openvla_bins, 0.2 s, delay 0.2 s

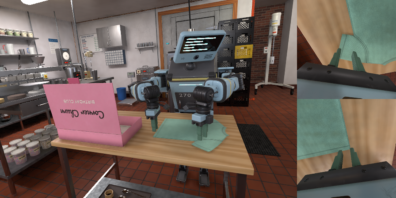R 37 164 932, 9 97 23, -34 25 -91, 24. L 260 179 798, 6 97 24, 76 -20 62, 34. Base. Camera 436, -7 -97 -24

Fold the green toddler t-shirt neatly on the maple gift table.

128 131 129 128 128 128 55 128 132 127 127 131 128 79 128 128 128
